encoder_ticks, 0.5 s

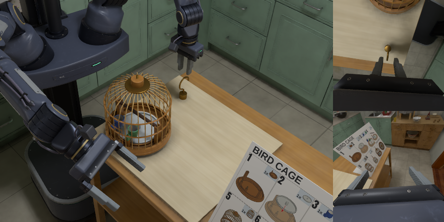R joints 15 62 32 40 -12 32 -44, 828 -188 314, 75 43 -50, 50 -87 0, 110. L joints 5 25 -9 113 -24 41 -70, 406 298 150, 0 -1 -100, -96 -26 1, 28. Torso joints 575. Base. Camera 1328 -454 1115, -57 42 -71, 57 82 3
2213,2750,2415,2508,1916,2417,1552,110,2106,2330,1948,3331,1773,2513,1256,28,575,0,0,2048

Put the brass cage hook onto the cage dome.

2213,2750,2415,2508,1916,2417,1552,110,2107,2340,1946,3335,1763,2497,1255,28,575,0,0,2048
